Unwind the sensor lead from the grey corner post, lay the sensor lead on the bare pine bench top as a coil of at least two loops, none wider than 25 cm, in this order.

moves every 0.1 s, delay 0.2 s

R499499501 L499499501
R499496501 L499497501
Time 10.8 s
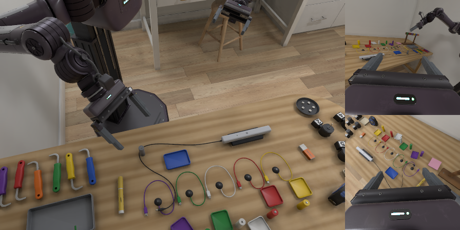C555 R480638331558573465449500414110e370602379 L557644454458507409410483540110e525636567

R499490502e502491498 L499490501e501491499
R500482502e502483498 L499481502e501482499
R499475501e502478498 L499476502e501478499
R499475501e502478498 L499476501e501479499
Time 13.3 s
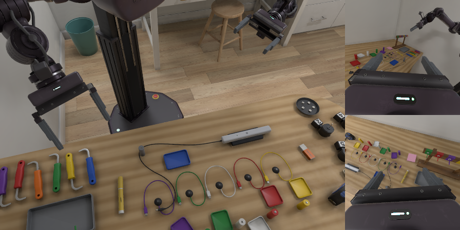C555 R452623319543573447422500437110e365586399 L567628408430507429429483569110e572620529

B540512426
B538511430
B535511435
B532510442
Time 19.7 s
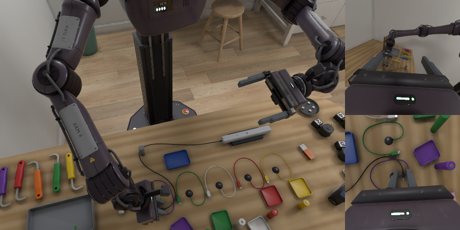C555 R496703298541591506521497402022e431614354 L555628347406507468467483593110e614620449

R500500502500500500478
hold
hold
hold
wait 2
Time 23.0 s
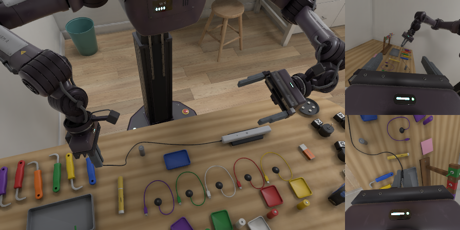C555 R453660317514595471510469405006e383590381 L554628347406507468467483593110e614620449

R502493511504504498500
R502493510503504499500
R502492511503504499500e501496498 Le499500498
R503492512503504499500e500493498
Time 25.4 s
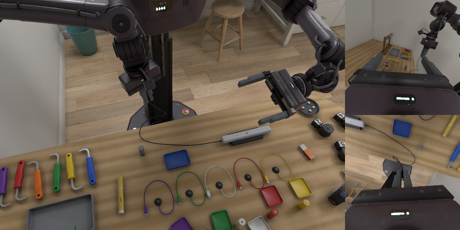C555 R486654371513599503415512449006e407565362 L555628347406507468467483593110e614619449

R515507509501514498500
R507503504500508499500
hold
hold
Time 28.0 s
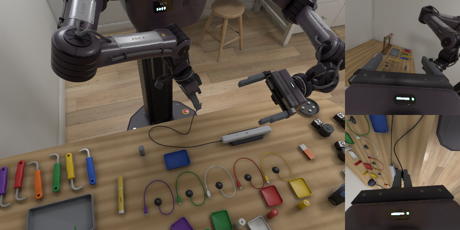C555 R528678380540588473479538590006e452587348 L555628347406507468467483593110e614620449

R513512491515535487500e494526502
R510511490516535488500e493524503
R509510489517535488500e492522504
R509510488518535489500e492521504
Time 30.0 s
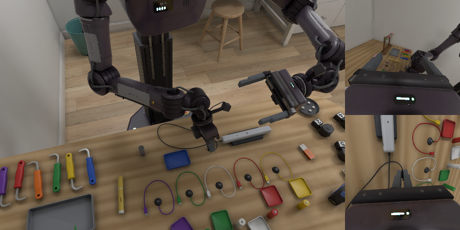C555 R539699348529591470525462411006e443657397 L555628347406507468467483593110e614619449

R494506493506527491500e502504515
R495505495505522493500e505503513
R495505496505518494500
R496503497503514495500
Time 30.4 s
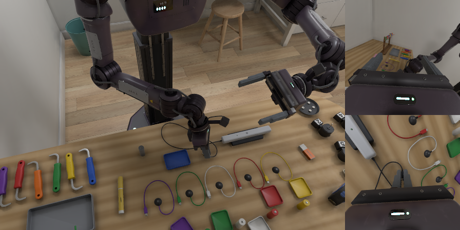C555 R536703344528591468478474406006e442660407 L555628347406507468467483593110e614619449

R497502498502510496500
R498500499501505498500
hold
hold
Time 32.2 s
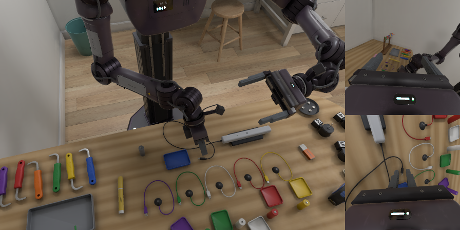C555 R532696346528590467524460412020e441661412 L555628347406507468467483593110e614619449

R498497502485450518500
R498498502485450518500
R498498502485450518500
R499498501485450518500e502494477
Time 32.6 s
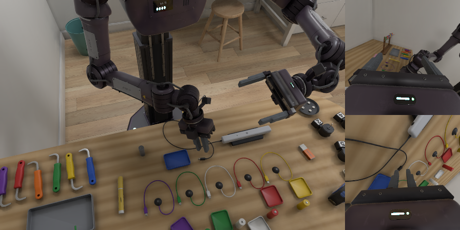C555 R531694346528590467581459459020e439660406 L555628347406507468467483593110e614619449

R499498501485450519500
R498498501485449519500
R499499501485450518500
R499499501485450518500e496482463
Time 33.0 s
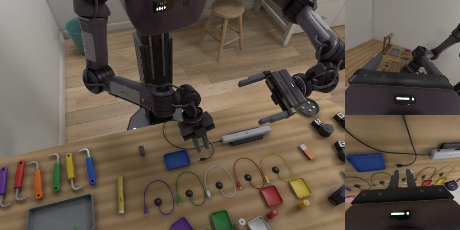C555 R531694347528590467588490547020e438657397 L555628347406507468467483593110e614619449

R499498501485450518500
R499499501485450518500
R499499501485450519500
R499499501484450519500
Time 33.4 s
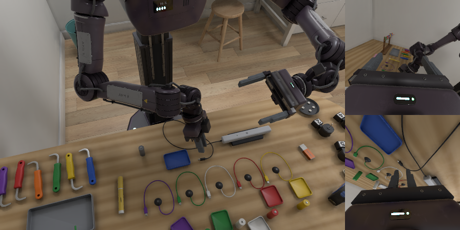C555 R531693347529590467526525593020e436649382 L555628347406507468467483593110e614619449

R500499501485450518500
R500499501485450518500
R500499500485449518500
R500498501485449518500
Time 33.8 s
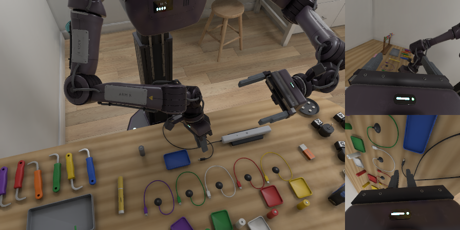C555 R531693347528590468447543573020e435640370 L555628347406507468467483593110e614619449

R500499500484450518500
R501499501484449518500
R501499501485449518500
R500499500485450518500
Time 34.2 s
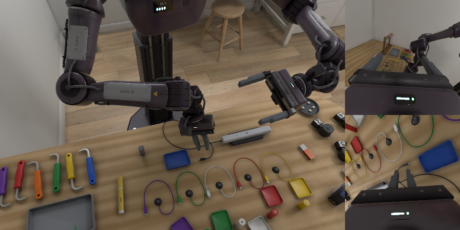C555 R531693347528590467405530501020e436630362 L555628347406507468467483593110e614619449

R500499499484450518500
R501499500484450518500
R501499501486453517500
R501500501487457516500
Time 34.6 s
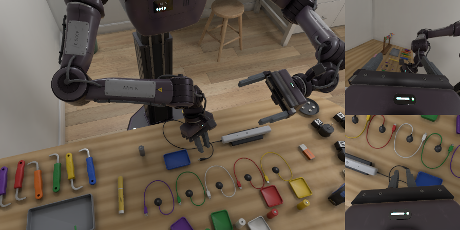C555 R532693347528590467423501436020e438621356 L555628347406507468467483593110e614619449

R500500500490467512500
R500499500494479507500
R499499501497490503500
R499499501499497501500
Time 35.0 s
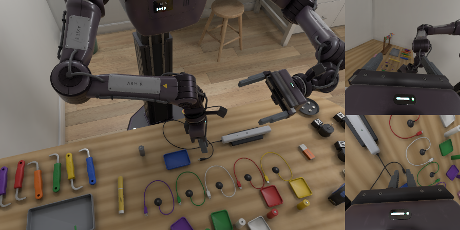C555 R533693347528590467484470406020e441613352 L555628347406507468467483593110e614619449

hold
hold
R497501500503497500500
R495504498507493500500
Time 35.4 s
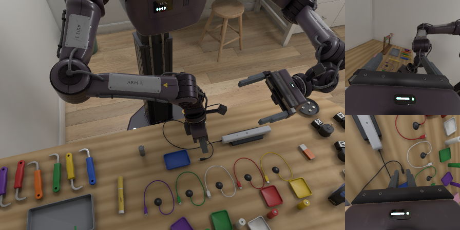C555 R533693347528590467499466406020e442612352 L555628347406507468467483593110e614619449

R493506495510490499500
R492508494511488498500
R493510495511488498500
R495512496509490498500
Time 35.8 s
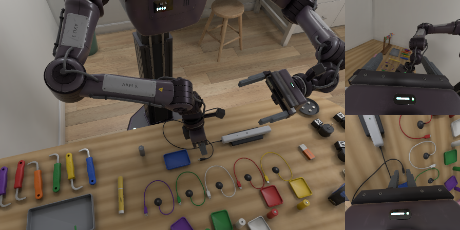C555 R531695345530593479508475404020e438611352 L555628347406507468467483593110e614619449

R500514498505494498500
R503515500
R504511501499501500500
R503506501
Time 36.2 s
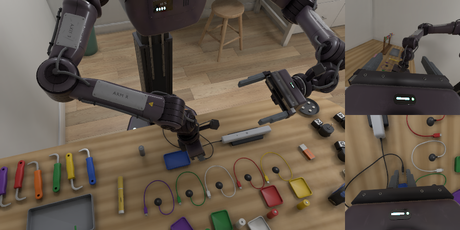C555 R530701343535594495522487403020e435612352 L555628347406507468467483593110e614619449

R502503501499501500500
hold
hold
R498499501500500500480
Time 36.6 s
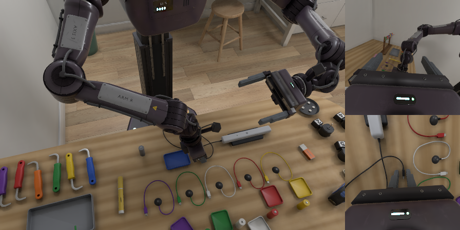C555 R532704343535594494521486403020e437613353 L555628347406507468467483593110e614619449

hold
hold
hold
hold
hold
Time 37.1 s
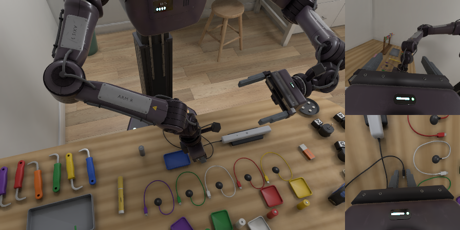C555 R532705343535594494521486403020e437613353 L555628347406507468467483593110e614619449

hold
hold
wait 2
R497496496500508500500
R493492492501517501500
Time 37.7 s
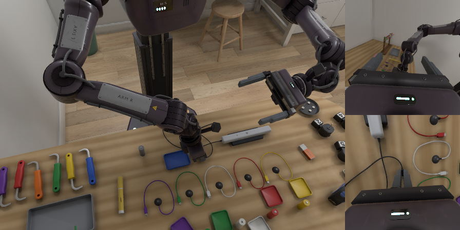C555 R532704343535594494521486403006e437613353 L555628347406507468467483593110e614619449

R490489488501525500500
R489488486501530499500
R488487486501531498500
R486487487501532498500
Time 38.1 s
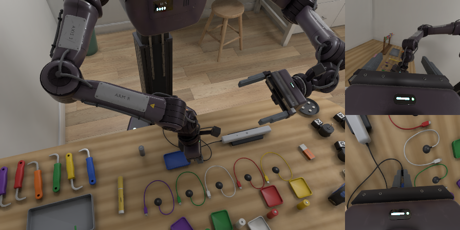C555 R529701339532594485491488401006e435614353 L555628347406507468467483593110e614619449

R485487488501532497500
R485487489500532495500
R482488493499532494500
R479490497499531494500
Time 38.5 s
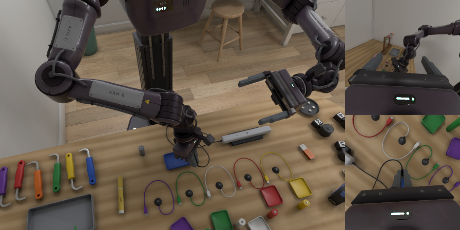C555 R523695333525593473445491417006e432615354 L555628347406507468467483593110e614619449

R476492504500528493500
R474495512501525493500
R473498520501521494500
R474502526502518495500
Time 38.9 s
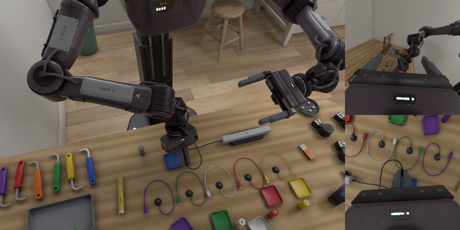C555 R513691333520590462414498450006e425616356 L555628347406507468467483593110e614619449

R476504529504518494500e484502508
R479505530506519493500
R483506529507521492500
R488506527507523490500
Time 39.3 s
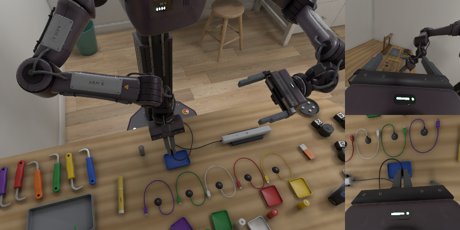C555 R502692344517590461403509478006e417618361 L555628347406507468467483593110e614619449

R492506525507527489500
R495505523508530488500
R498505521509532488500
R500505518509533488500
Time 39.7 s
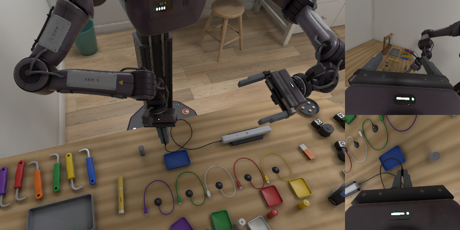C555 R497695356517592465405525517006e411621365 L555628347406507468467483593110e614619449

R502504517508533488500
R504503516508534487500
R505503514509535487500
R505503514509535488500
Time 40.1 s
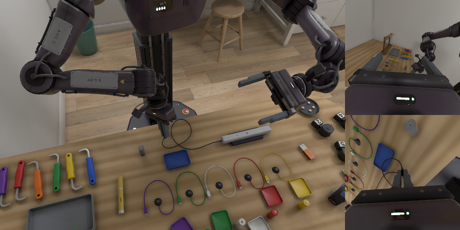C555 R498697363518593468432535564006e411627369 L555628347406507468467483593110e614619449

R506503513509535488500
R507503512508533488500
R506502510507527491500e504509506
R504501507505519494500e505506503
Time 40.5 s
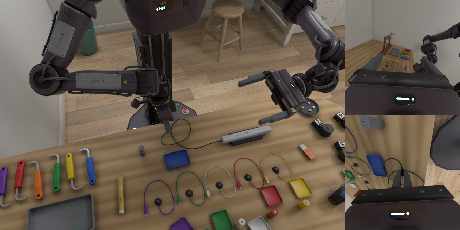C555 R501699369519594471482532593006e412633374 L555628347406507468467483593110e614619449

R502500504502509497500
R500500502501503499500
hold
R499499500
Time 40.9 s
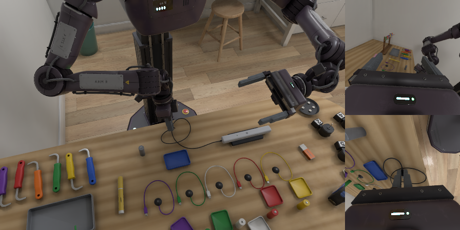C555 R502700372520594472507527596006e414636376 L555628347406507468467483593110e614619449

hold
R500499501500501499500
R502500504502508497500
R504501507504517494500
R508501508507526492500
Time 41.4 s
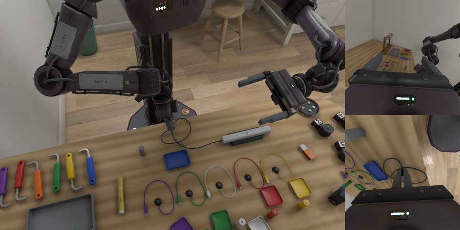C555 R502699372520594473510526596006e413636376 L555628347406507468467483593110e614619449

R512501510509531490500
R515501511509533489500
R516501510509534488500
R516500508509534488500
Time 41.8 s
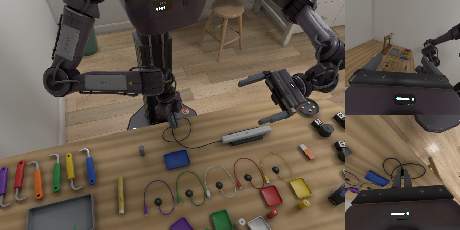C555 R507700375522594475551511585006e416642381 L555628347406507468467483593110e614619449

R517500507509533488500
R517500506509533488500e508512516
R517499504510534488500e507511515
R516500503510533488500e506508517
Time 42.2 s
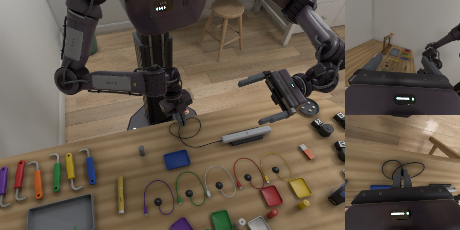C555 R515701379526594476587488548006e419649390 L555628347406507468467483593110e614619449

R516500502510533489500e504507515
R515499502511534488500e504506513
R514499501511535488500e504505512
R514500499511535489500e504506516
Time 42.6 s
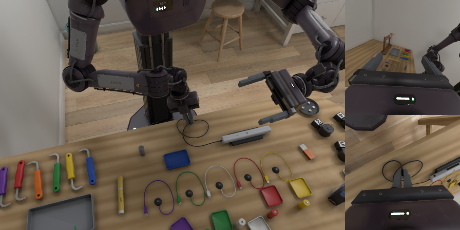C555 R522701380530593477595468495006e422654398 L555628347406507468467483593110e614619449

R513500497511534489500e504506521
R511500496511534489500e504506522
R510500495511535489500e506506522
R509500493511535490500e509506521
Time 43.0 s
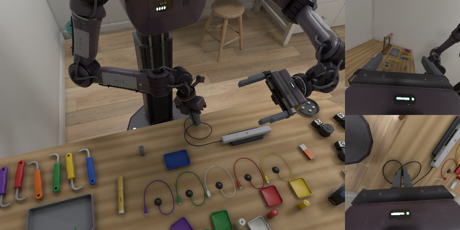C555 R528701379532592477575461447006e424657406 L555628347406507468467483593110e614619449

R507500491511535490500e512505518
R506500489511535490500e514505517
R505500488511535490500e517505518
R503499488510534491500e520504518
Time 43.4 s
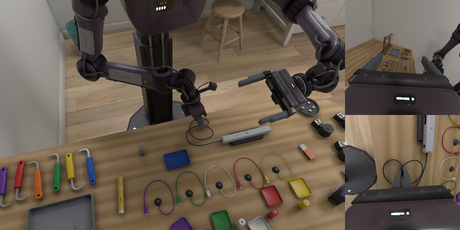C555 R533702375533591476522468408006e428659416 L555628347406507468467483593110e614619449

R501499487510534491500e523503517
R500499487511535491500e527502519
R497499487511535491500e529501520
R492499489510534491500e526499520
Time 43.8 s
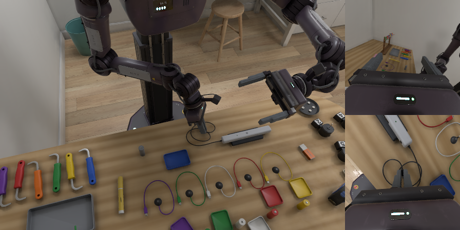C555 R534702370533591474467485407006e436661425 L555628347406507468467483593110e614619449

R486500491509532492500e523497522
R481502491506525495500e515496519
R480505492502516497500e506497513
R483505493500509499500e502499508
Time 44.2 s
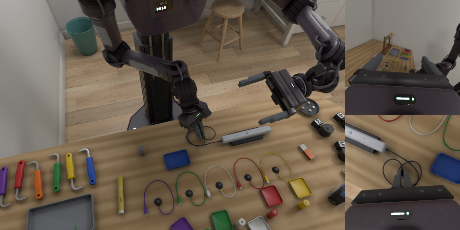C555 R530702365531591472425505434006e448660436 L555628347406507468467483593110e614619449

R488503494500505500500e502499504
R494502497e501499501
hold
hold
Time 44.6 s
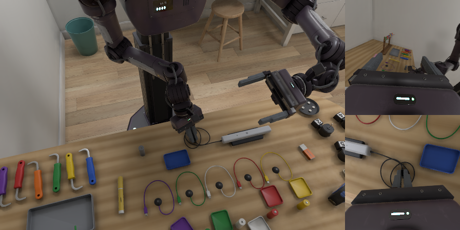C555 R524704362529591469417507444006e449659441 L555628347406507468467483593110e614619449

R499500501500500500511
hold
hold
hold
hold
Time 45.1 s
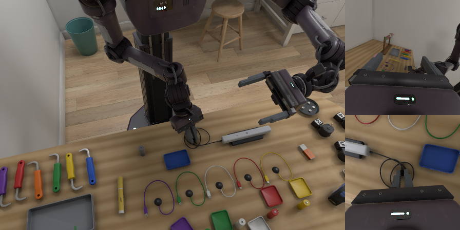C555 R524704362528591469417507444016e449659441 L555628347406507468467483593110e614619449

R498495501
R497489503
R494481506
R492475508500500500540
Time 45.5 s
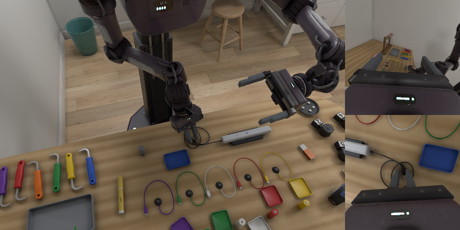C555 R524704362528591469417507444017e448659440 L555628347406507468467483593110e614619449

R490473510500499500540e474505458
R490473511499497500540e468501443
R489474512499496501540e464493432
R488475512500496502540e466484431
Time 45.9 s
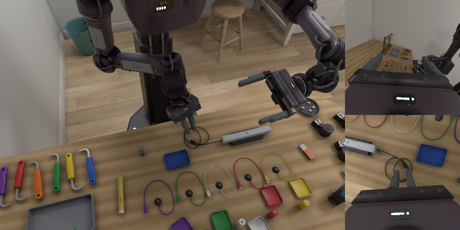C555 R521692366529590469418507443017e440661429 L555628348406507468467483593110e614619449

R488475512500496502535e473479440
R489476512499496502500e480479452
R491481510499497501500e488484469
R494487508500498501500e495490483
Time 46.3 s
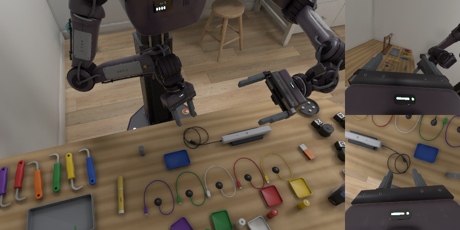C555 R516681371529591469421504438060e425655400 L555628347406507468467483593110e614619449

R497493505e500496493
Re502500500
hold
hold
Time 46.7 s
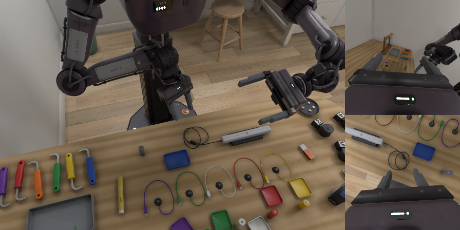C555 R514677373528591469423503436060e420649389 L555628347406507468467483593110e614619449

hold
hold
hold
hold
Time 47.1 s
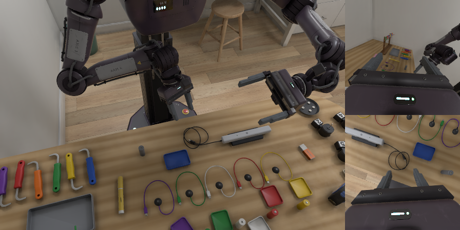C555 R514677373528591469423503436060e421649390 L555628347406507468467483593110e614619449

hold
hold
hold
hold
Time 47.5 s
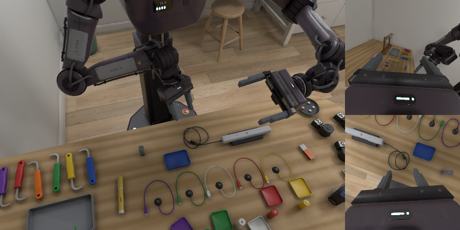C555 R514677373528591469423503436060e421649390 L555628347406507468467483593110e614619449

done
